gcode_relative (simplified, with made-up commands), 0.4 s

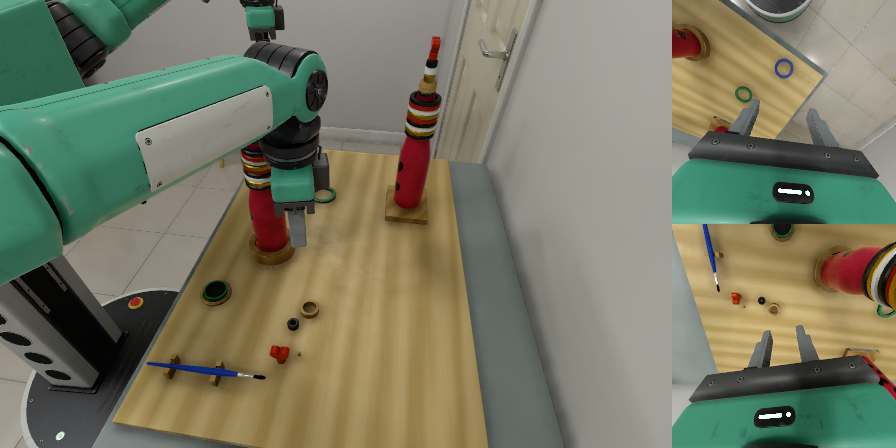R 578 -97 183, 1 0 -100, -19 98 0, 35. L 457 283 260, -1 0 -100, -31 95 0, 70. Base. Camera 659 -464 542, -5 73 -69, 100 8 1

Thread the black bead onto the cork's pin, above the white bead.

T1 G91 G1 X-1.2 Y-40.2 Z-80.5 A-0.1 B-0.1 C12.8 S35.1
T2 G91 G1 X0.0 Y-0.4 Z0.1
